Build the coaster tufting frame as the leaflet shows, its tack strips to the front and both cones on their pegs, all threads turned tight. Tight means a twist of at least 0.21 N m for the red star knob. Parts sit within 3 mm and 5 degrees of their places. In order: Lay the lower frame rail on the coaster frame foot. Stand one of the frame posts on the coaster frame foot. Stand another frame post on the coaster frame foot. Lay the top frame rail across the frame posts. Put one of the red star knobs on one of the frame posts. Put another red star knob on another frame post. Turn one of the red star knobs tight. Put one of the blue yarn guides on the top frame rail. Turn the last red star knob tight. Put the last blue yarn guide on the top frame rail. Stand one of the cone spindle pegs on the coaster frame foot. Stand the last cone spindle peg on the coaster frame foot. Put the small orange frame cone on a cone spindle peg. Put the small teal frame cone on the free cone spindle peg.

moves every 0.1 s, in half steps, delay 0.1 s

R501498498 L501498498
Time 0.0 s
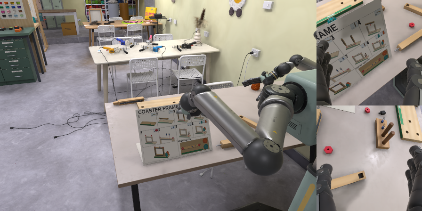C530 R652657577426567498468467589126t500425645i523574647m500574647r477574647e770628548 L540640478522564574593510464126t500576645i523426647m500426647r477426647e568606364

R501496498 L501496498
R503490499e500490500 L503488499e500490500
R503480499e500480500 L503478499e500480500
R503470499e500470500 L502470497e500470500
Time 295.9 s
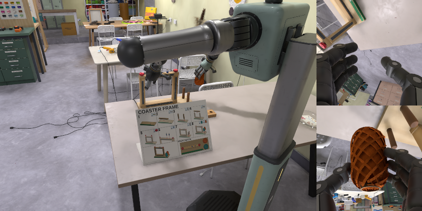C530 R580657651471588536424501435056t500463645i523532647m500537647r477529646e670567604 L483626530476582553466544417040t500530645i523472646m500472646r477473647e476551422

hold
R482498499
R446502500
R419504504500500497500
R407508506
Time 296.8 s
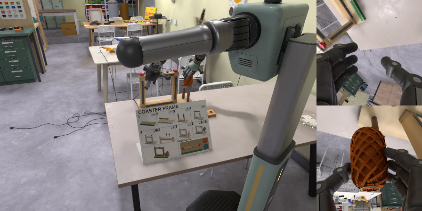C530 R557661652472589535424502435056t500463645i523532647m500537647r477529646e646572605 L483626530476582552466544417040t500530645i523472646m500472646r477473647e476551423

R483516500
R493516499
R499516499
R501518499
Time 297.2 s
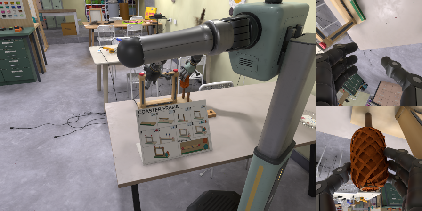C530 R551664652472589536424502435056t500463645i523532647m500537647r477529646e640575604 L483626530476582553466544417040t500530645i523472646m500472646r477473647e476551422

R503524500e487506496
R503536497e482510493
R501544499
R501554499
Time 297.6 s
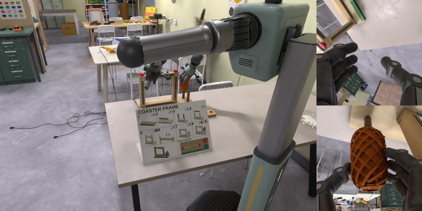C530 R551670652472589536424502435056t500463645i523532647m500537647r477529646e638576603 L484626530476582553466544417040t500530645i523472646m500472646r477473647e476551422

R501556499
R503556497
R504548499
R503536497
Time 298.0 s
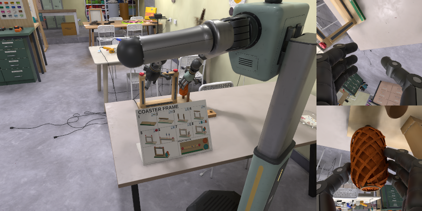C530 R551683653472589535424502435056t500463645i523532647m500537647r477529646e633582599 L483626530476582552466544417040t500530645i523472646m500472646r477473647e476551422

R501526496
R503518497
R501508499
hold
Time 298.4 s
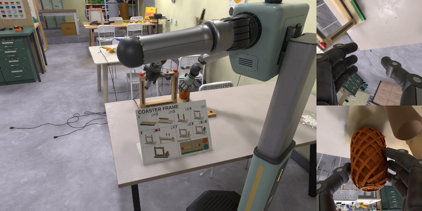C530 R551690652472589536424502435056t500463645i523532647m500537647r477529646e630585597 L483626530476582553466544417040t500530645i523472646m500472646r477473647e476551422

R504502499
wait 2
Rt500508499i500496499m500494499r500498499
Rt500501500i500500501m500500501r500500501
Rt500499500i500501500m500501500r500501500
Ri500501500r500501500
Rt500499500i500501500m500501500r500501500
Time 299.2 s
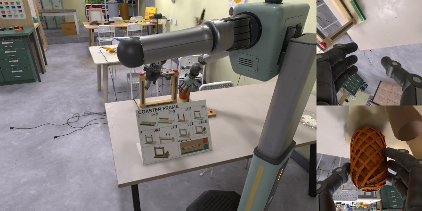C530 R551690653471589536424502435059t500461645i523533647m500538647r477530646e630586596 L483626530476582553466544417040t500530645i523472646m500472646r477473647e476551422

Rt500499500i500501500m500501500r500502500
Rt500495500i500506500m500505500r500506500
Rt500491500i500512500m500508500r500515500
Rt500489500i500514500m500510500r500516500
Rt500493500i500509500m500506500r500511500
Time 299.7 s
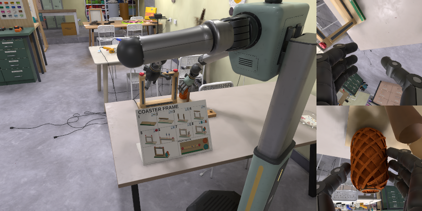C530 R551690653472589536424502435067t500458645i523539647m500542647r477537646e629586596 L483626530476582553466544417040t500530645i523472646m500472646r477473647e476551422

Rt500497500i500503500m500502500r500504500
Rm500499500
R503492497
R506484494
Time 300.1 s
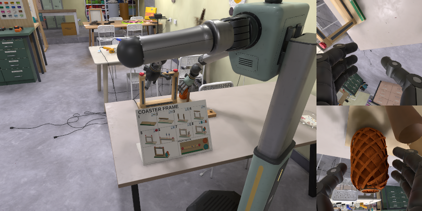C530 R551690652472589536424502435078t500452645i523547647m500548647r477547646e630586596 L483626530476582553466544417040t500530645i523472646m500472646r477473647e476551422

R510474490
R513464484
R516454482
R520446477
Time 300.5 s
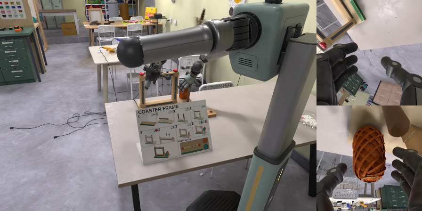C530 R553684650472589536424502435078t500452645i523547647m500547647r477547646e635584599 L483626530476582553466544417040t500530645i523472646m500472646r477473647e476551422

R517454480
R510476490
R503494497
hold
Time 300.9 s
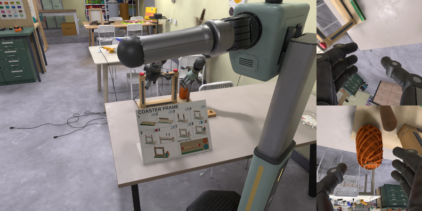C530 R556677647472589536424502435078t500452645i523547647m500547647r477547646e643580601 L484626530476582553466544417040t500530645i523472646m500472646r477473647e476551422

hold
hold
hold
R501500499
hold
